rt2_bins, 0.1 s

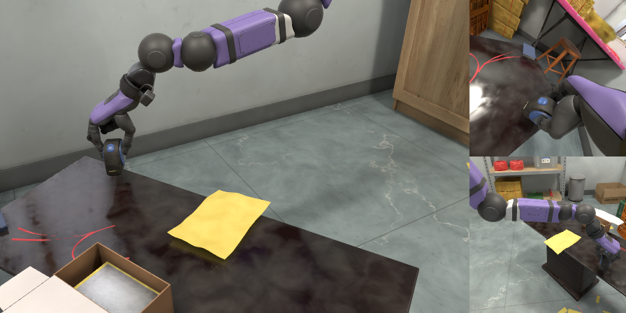R 596 -45 497, 0 0 -100, 91 -41 0, 26, tips 15 28 122, 24 68 123, 6 68 123, -8 28 67, -17 30 58. Base. Camera 741 782 974, -40 -75 -53, -88 48 -1

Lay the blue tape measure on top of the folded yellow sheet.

0 122 139 130 128 130 140 224 128 128 128 128 128 128 128 128 128 128 128 128 128 128 128 128 128 128
